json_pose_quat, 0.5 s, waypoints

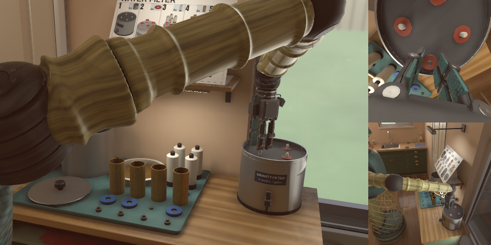R 873 -422 217, 0 0 -100, -76 -65 0, 29. Base. Camera -293 -593 631, 89 33 -30, 36 -93 3
{"arm": {"position": [0.873, -0.422, 0.217], "rotation": [0.001, -0.907, 0.421, 0.001], "gripper": 0.029}, "base": [0.000, 0.000, 0.000]}

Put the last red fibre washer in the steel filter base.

{"arm": {"position": [0.871, -0.421, 0.207], "rotation": [0.001, -0.908, 0.419, 0.001], "gripper": 0.022}}
